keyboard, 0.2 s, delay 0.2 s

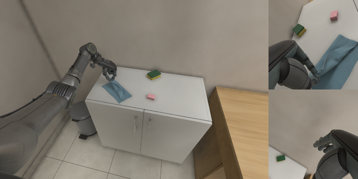R 179 -117 546, 0 100 0, 22 0 98, 114, tips 18 -13 147, 25 124 148, 5 125 149, -15 125 145, -33 123 122. L -166 611 715, -7 100 -2, -96 -7 -28, 0, tips 19 -48 146, 20 -65 148, 8 -54 75, -12 -51 66, -26 -49 61. Head 13 45. Camera 681, 0 71 71, 100 0 0

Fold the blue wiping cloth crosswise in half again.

L> a6 f11 s2 e2
